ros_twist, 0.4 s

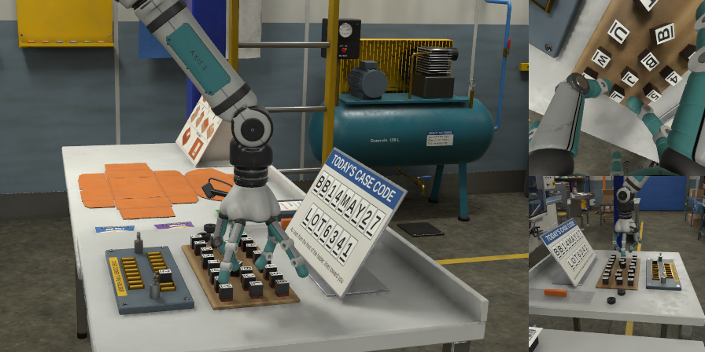R 639 -193 59, 0 0 -100, 92 -39 0, 93, tips 0 -24 147, 111 -36 130, 13 18 147, -69 95 129, -111 -36 130. Base. Camera 178 -1453 563, 35 90 -25, 93 -35 2

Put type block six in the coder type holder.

twist: {linear: {x: 0.120, y: -0.061, z: -0.011}, angular: {x: 0.01, y: 0.00, z: -0.02}}
gripper: {position: 0.093}
thumb: {thumb_x: 0.000, thumb_y: 0.000, thumb_z: 0.000}
index: {index_x: 0.000, index_y: 0.000, index_z: 0.000}
middle: {middle_x: 0.000, middle_y: 0.000, middle_z: 0.000}
ring: {ring_x: 0.000, ring_y: 0.000, ring_z: 0.000}
little: {little_x: 0.000, little_y: 0.000, little_z: 0.000}
cmd_vel: {linear: {x: 0.000, y: 0.000}, angular: {z: 0.000}}
